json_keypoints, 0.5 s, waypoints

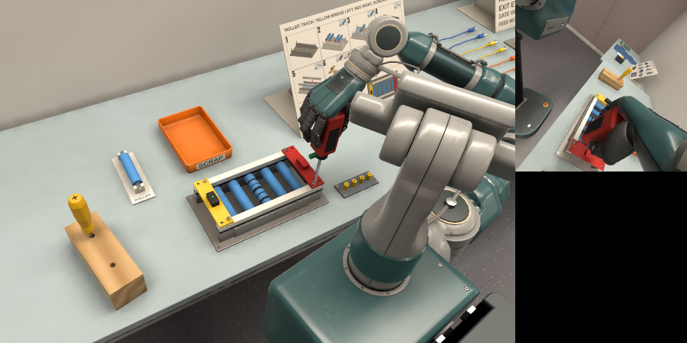R 355 -249 226, -1 0 -100, 14 99 0, 36, tips 16 22 124, 21 73 126, 4 73 125, -12 69 121, -27 69 109. Base. Camera -61 294 865, 50 -43 -75, -61 -79 6
{"arm": {"points": [357.0, -248.3, 345.8, 351.4, -276.4, 225.9, 359.2, -220.8, 225.6], "thumb": [16.2, 21.7, 123.9], "index": [21.0, 72.8, 125.6], "middle": [4.0, 72.9, 125.0], "ring": [-12.3, 69.5, 121.4], "little": [-27.1, 69.3, 109.3]}, "base": [0.0, 0.0, 0.000]}

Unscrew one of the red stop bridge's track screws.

{"arm": {"points": [355.3, -247.6, 333.6, 350.9, -268.3, 213.7, 356.6, -227.5, 213.5], "thumb": [17.4, 51.7, 114.2], "index": [20.7, 54.7, 120.4], "middle": [4.3, 63.8, 122.2], "ring": [-11.8, 65.6, 120.5], "little": [-27.1, 69.7, 109.3]}}
